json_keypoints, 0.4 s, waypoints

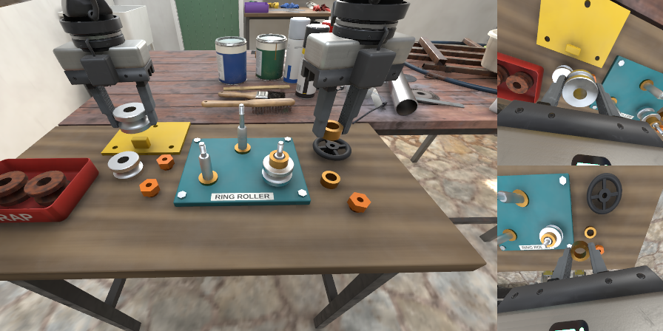R 394 -129 929, 0 0 -100, 21 -98 0, 31. L 456 211 907, 0 0 -100, 14 -99 0, 56. Base. Head 0 43. Camera 123 0 1099, 73 0 -68, 0 -100 0
{"right": {"points": [394.3, -128.4, 1048.9, 388.9, -103.8, 928.8, 399.8, -153.4, 928.9]}, "left": {"points": [456.0, 211.0, 1026.9, 461.0, 173.6, 906.9, 450.7, 248.5, 906.9]}, "base": [0.0, 0.0, 0.000], "head": [-0.001, 0.752]}

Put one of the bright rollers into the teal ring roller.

{"right": {"points": [394.0, -128.7, 1048.8, 391.9, -119.0, 928.8, 396.2, -138.6, 928.8]}, "left": {"points": [392.9, 82.3, 1058.7, 390.5, 49.9, 938.6, 395.7, 114.9, 938.7]}}
